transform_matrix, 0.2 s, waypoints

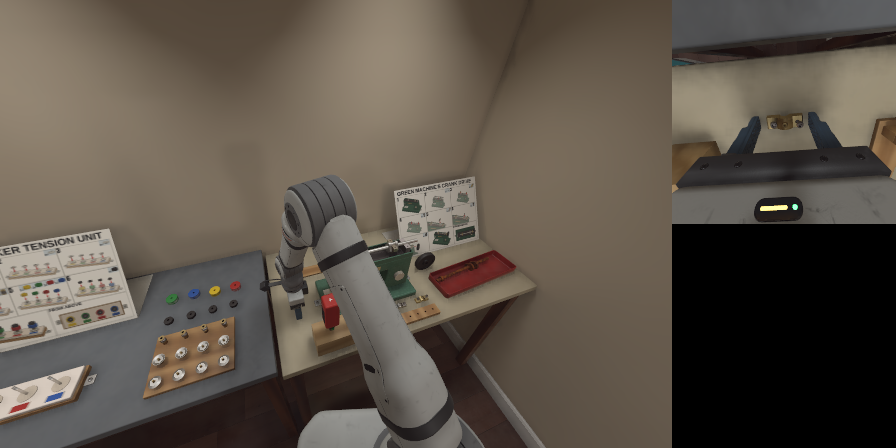R 499 266 15, 0 0 -100, 96 28 0, 66. Base. Camera 10 147 767, 79 -3 -62, -4 -100 0
matrix: -0.279 0.960 -0.002 0.499 0.960 0.279 0.001 0.266 0.001 -0.001 -1.000 0.015; gripper: 0.066
base: 0.000 0.000 0.000

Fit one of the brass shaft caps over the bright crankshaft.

matrix: -0.280 0.960 0.001 0.500 0.960 0.280 0.002 0.266 0.002 0.002 -1.000 0.013
